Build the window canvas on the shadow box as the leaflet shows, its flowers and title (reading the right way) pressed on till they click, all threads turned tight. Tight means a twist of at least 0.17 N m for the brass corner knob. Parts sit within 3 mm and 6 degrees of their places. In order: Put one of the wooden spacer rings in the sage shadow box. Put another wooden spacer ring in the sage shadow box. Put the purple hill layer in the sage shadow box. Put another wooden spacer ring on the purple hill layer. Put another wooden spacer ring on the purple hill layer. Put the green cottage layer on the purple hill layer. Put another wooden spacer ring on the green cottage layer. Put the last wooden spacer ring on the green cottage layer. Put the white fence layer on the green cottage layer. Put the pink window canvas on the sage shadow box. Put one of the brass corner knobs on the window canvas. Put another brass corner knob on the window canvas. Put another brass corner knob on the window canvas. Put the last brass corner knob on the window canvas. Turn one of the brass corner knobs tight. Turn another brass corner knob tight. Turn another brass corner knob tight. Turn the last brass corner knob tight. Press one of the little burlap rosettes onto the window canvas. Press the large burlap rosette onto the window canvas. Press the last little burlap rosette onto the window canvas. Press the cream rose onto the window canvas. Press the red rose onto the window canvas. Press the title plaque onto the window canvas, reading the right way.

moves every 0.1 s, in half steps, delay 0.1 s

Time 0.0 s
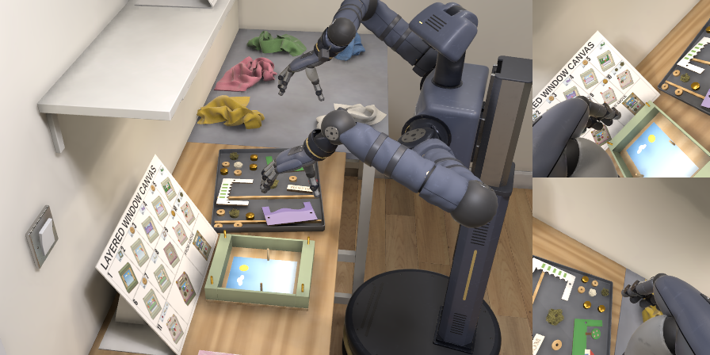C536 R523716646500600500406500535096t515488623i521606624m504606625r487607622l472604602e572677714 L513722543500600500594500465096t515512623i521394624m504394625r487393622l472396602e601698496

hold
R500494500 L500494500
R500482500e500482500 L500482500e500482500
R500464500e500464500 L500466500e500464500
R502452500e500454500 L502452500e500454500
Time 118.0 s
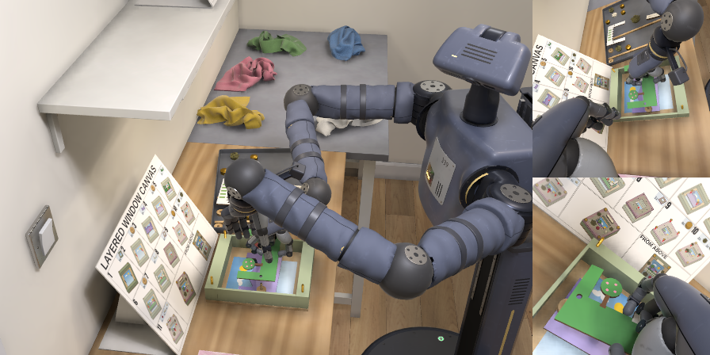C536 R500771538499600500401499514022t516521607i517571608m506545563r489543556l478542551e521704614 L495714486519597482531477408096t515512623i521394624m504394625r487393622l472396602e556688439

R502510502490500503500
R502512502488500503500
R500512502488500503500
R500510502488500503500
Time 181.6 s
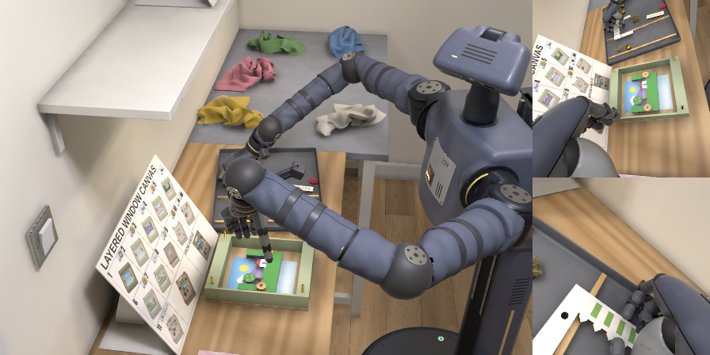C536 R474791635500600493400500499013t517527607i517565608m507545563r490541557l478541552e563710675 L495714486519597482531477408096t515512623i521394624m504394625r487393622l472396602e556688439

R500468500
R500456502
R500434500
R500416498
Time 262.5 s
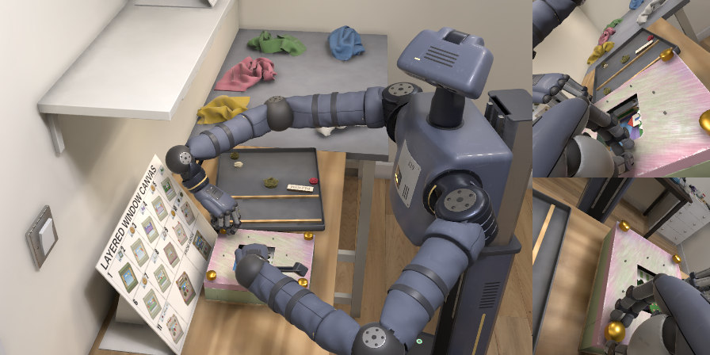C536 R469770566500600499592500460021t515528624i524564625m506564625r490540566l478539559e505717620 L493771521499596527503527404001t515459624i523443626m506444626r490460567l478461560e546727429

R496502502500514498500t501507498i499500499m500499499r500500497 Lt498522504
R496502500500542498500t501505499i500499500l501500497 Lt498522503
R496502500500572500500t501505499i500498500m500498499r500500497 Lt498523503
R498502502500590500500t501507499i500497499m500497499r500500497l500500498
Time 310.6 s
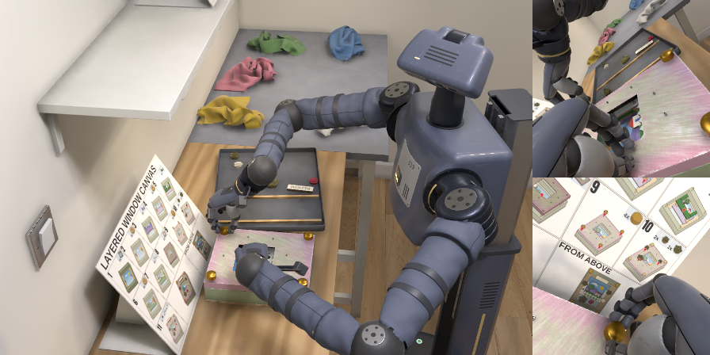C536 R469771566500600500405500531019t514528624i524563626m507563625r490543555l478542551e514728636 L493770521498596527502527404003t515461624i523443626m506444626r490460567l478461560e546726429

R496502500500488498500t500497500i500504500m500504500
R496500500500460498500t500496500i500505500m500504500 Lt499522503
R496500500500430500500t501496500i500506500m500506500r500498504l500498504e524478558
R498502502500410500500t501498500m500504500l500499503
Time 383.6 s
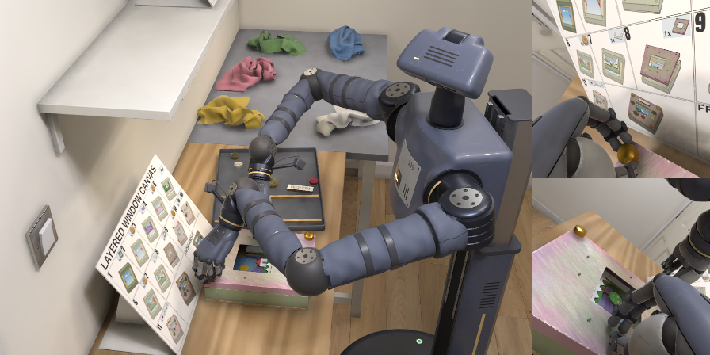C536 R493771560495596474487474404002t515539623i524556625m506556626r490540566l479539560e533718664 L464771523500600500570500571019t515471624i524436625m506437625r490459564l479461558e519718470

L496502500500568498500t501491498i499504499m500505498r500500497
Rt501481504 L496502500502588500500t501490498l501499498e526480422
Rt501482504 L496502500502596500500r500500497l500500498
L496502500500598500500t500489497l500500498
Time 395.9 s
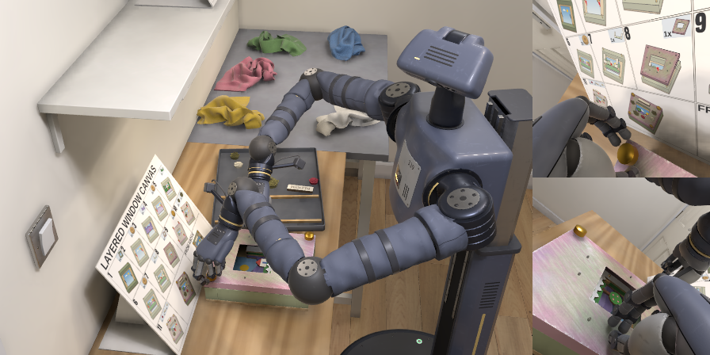C536 R493771560495596474486474404001t515540624i524556625m506556626r490540566l479539560e533718664 L464771523500600500569500572032t515477624i524430625m507430625r490460566l478461560e520726471

Lt500497500i500505500m500504500
Lt500497500i500505500m500504500
Lt500503500m500504500
L496502500500502500500t500499500i499501500m499500500
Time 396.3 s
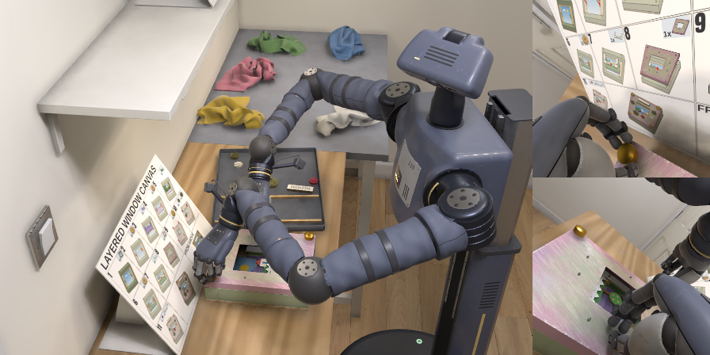C536 R493771560495596474486474404002t515540624i524556625m506556626r490540566l479539560e533718664 L464771524500600500569500572022t515472624i524436626m507435625r490460566l478461560e520725471

Rt500478503 L498504500500504500500t500494499i499502499m500500499r500500498l501499498
L498504500500512500500t500495499r500500497
L496502500500538500500t500495499i500503499m500501500r500500497l501500497
Rt499478504 L496502500500566498500i500504499m500502500r500500497l500500498
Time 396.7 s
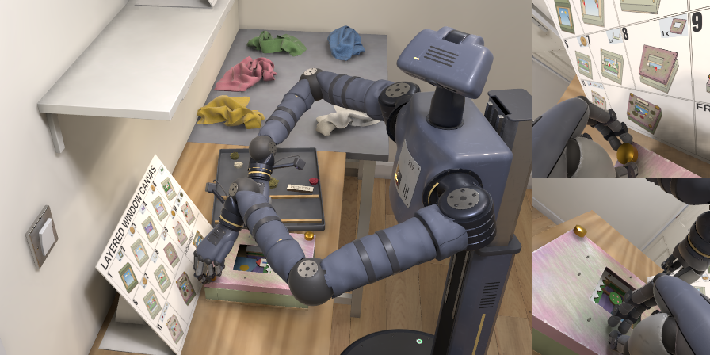C536 R493771560495596474487474404002t515539623i524556625m506556626r490540566l479539560e533718664 L464771524500600500572500569020t515471624i524436625m506436624r490460564l479460558e520725470

L496502498500586498500t500495499m500503500r500500497l500500498
Rt500479504 L498502498500594500500t499493499i499504499m500503499r500500497l500500498e530486420
Rt500479504 L498502498502596500500t499492498m500503499r500500497l500499498
L498502498502596498500t499491498i499504499l500499498
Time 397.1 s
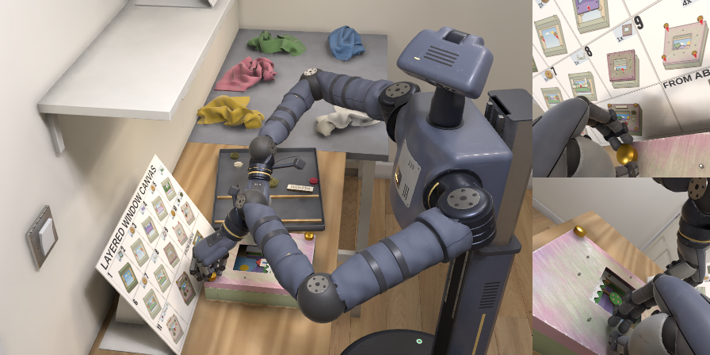C536 R493771560495596474487474404002t515539623i524556625m506556626r490540566l479539560e533718664 L464771524500600499598500519019t516471624i524437625m506437625r490460561l479460555e525723456

Rt500480504 L496502498502590500500t499491497i499505498m500504498r500499498l500499498e526484450
L496502500502582500500r500499498l500499498
L496502500502576500500l500499498
Rt500481504 L496502500502570500500t498491498r500499498
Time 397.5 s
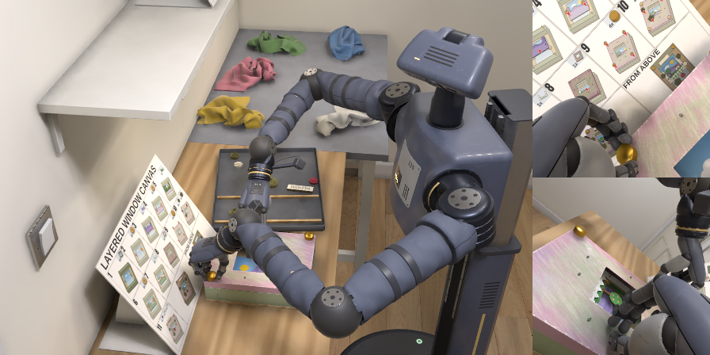C536 R493771560495596474487474404002t515539623i524556625m506556626r490540566l479539560e533718664 L464771524500600499589500455018t517470624i523437625m506436624r490459558l478459553e530720446

L496502500502564500500
L496502500500562500500
Rt501481504 L494502500500564500500i500505499r499498499
L494502500500566498500
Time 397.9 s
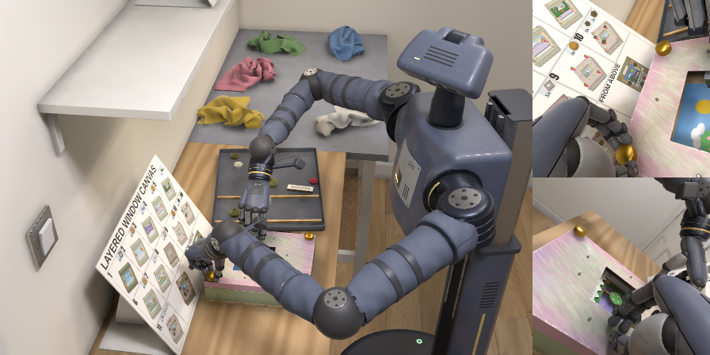C536 R493771560495596474487474404002t515540623i524556625m506556626r490540566l479539560e533718664 L464771524500600499558500419018t516470624i523438625m506436624r490458556l478458551e530720445

Rt501482504 L496502500502570498500
L496502502502574500500
L496502502500572500500
L496502502500568498500
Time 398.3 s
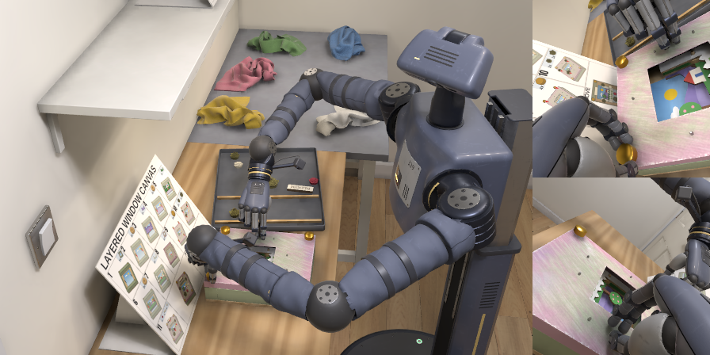C536 R493771560495597474486474404001t515540623i524556625m506556626r490540566l479539560e533718664 L464771523499600500511500401018t516470624i524438625m506436624r490457556l478458551e526722452

L496502502500560498500e471486560
L496502502500546498500
L496500502500526500500
L498500502500510500500
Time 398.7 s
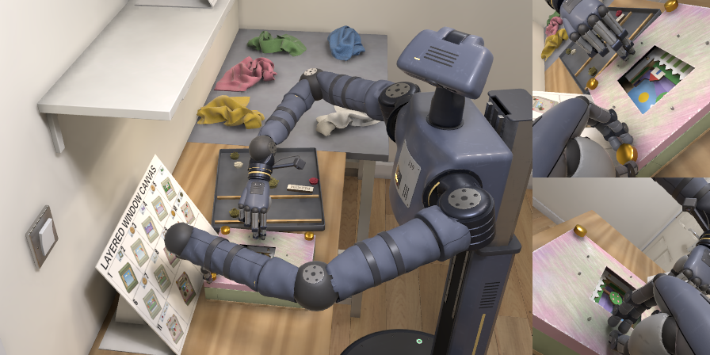C536 R493771560495597474487474404001t515540623i524556625m506556626r490540566l479539560e533718664 L464771523500600500469500405018t516470624i524438625m506437624r490457556l478458551e521721464

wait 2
Rt501482504 Lt498494498i499502499m500503499
hold
L496502502t499497499i500501500m500501500
Lt500499500i501500500m500501500
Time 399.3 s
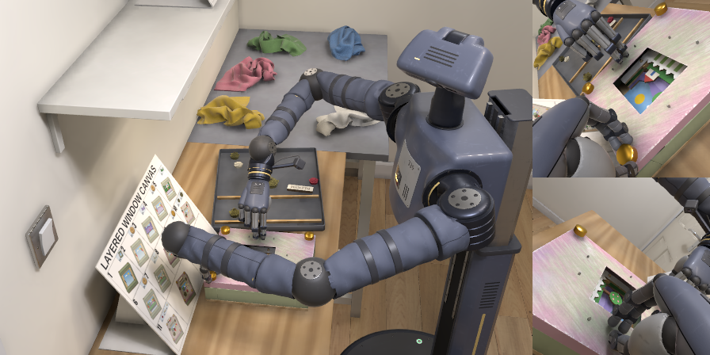C536 R493771560495597474486474404001t515540623i524556625m506556626r490540566l479539560e533718664 L464771523500600500465500406019t516471624i524437625m507436624r490457556l478458551e520721465

L496500502500496498500t500501500i500499500m500499500
L496500502500494498500t500502500i500497500m500497500
L498500500500484500500t500503500i500496500m500495500
L498502500500468500500t500504500i500494500r500501502l500501502
L498502498500450500500t499503500m500497500r501504503l500500503
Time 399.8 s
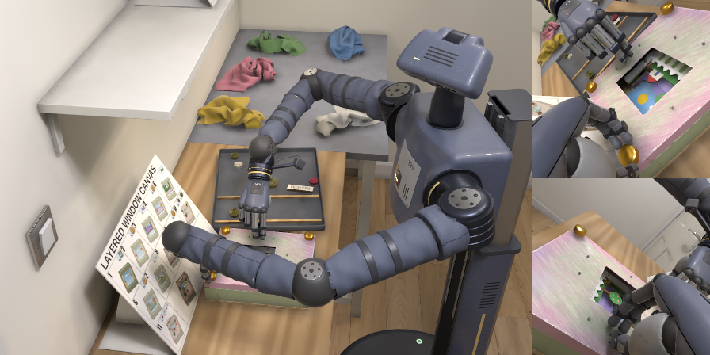C536 R493771560495596474486474404001t515540623i524556625m506556626r490540566l479539560e533718664 L464770524500600500470500404025t516474624i524435625m507433625r490457556l478458551e521721464

L496502498500438500500r500501505l500501504
Rt500481504 L496502498500432500500r500501503l500500503e526492442
L498502500500430500500r500499505l501503504
L498500500500430500500i499500500m500499500l501502503
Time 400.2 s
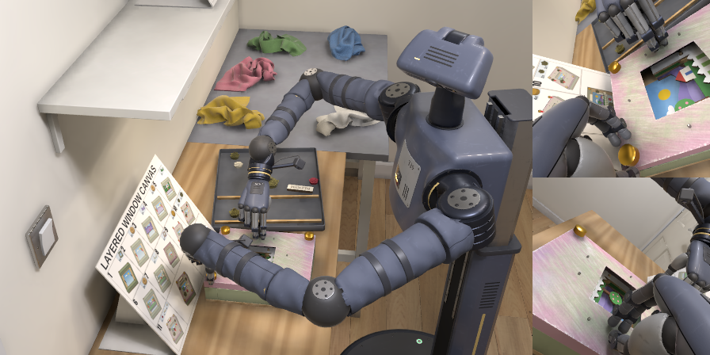C536 R493771560495596474486474404001t515540623i524556625m506556626r490540566l479539560e533718664 L464770524500600500512500401031t515477624i524430625m507431625r490459560l478459555e526721452

L498502500502432500500r500499503l501501503
L498502500502436500500r500500502
Rt500481504 L498502500500440498500
L496502500500440498500
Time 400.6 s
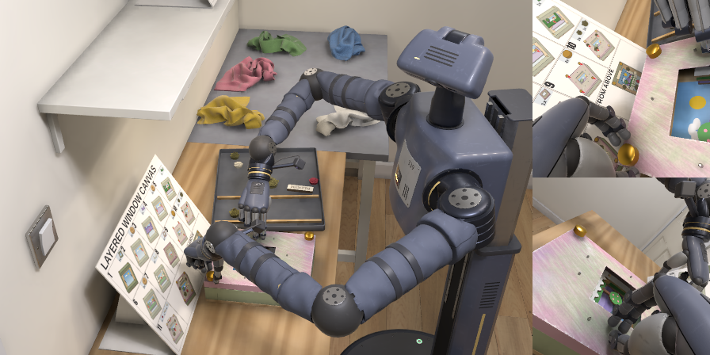C536 R493771560495596474486474404001t515540623i524556625m506556626r490540566l479539560e533718664 L464770523499600500558500419032t515477624i523430625m507430625r490459564l479461559e530718445

L496502502500436500500r500501501
L498504500500432500500
Rt500480504 L498502500500426500500
L496502502500418498500
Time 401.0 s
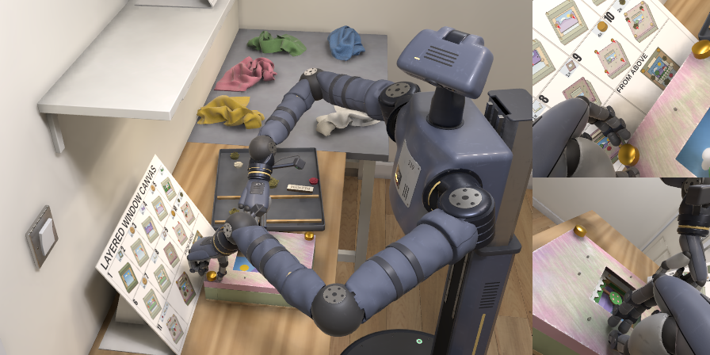C536 R493771560495596474486474404001t515540623i524556625m506556626r490540566l479539560e533718664 L464770523500600500588500453032t515477624i523430625m507430625r490460566l479461559e530718445

L496502502500410500500e472510550
L496504502500404500500
L496504500500400500500
Rt500480504 L498506500498404498500e468512582
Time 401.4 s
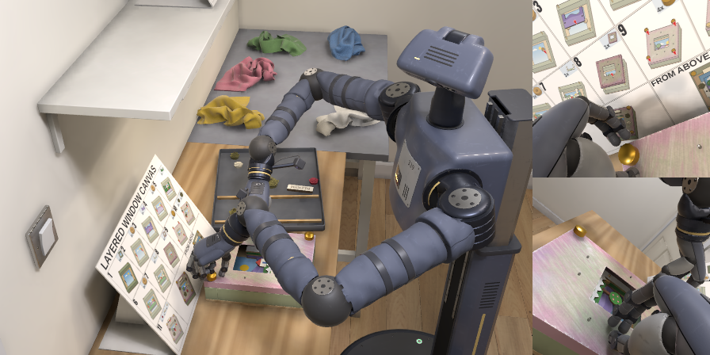C536 R493771560495596474486474404001t515540623i524556625m506556626r490540566l479539560e533718664 L464770523499600501599500515032t515477624i523430625m507430625r490460566l479461559e525721454

L498506502498412498500
L498504502498434498500
Rt500479504 L498504500498468498500
hold
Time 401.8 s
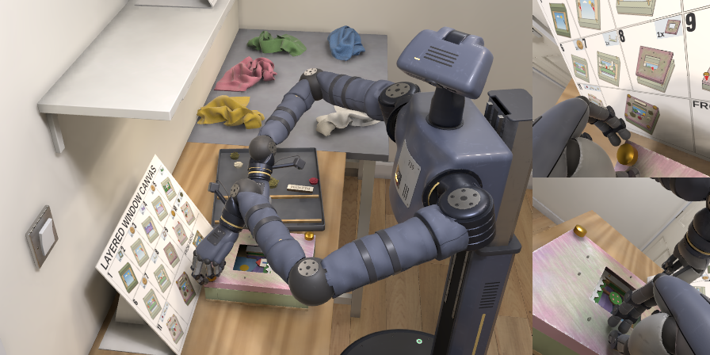C536 R493771560495596474486474404001t515540624i524556625m506556626r490540566l479539560e533718664 L464771524499600501572500570032t515477624i523430625m507430625r490460566l479461559e520724469

Rt499478504
hold
Lt500495500i500504500m500504500
hold
